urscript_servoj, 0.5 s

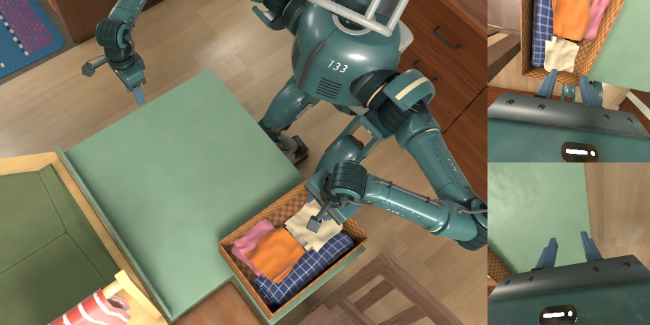R joints 108 49 -101 86 -72 89 37, 510 -259 142, 0 15 -99, -1 -99 -15, 45. L joints 114 71 -87 119 115 -103 56, 347 284 205, -1 -12 -99, 7 -99 11, 44. Torso joints 246. Base. Camera 734 437 1212, -28 -31 -91, -79 61 4
servoj([1.8819, 0.8612, -1.7567, 1.5073, -1.2518, 1.5453, 0.6419]) # right
rq_move(150) # right
servoj([1.9952, 1.2442, -1.5253, 2.0773, 2.0030, -1.8048, 0.9836]) # left
rq_move(154) # left
set_torso([0.246])
set_base([0.000, 0.000, 0.0000])

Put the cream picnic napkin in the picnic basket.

servoj([1.9625, 0.8373, -1.7778, 1.5025, -1.2387, 1.6156, 0.6634]) # right
rq_move(118) # right
servoj([2.0200, 0.9388, -1.5264, 2.0284, 1.9960, -1.8297, 1.1847]) # left
rq_move(117) # left
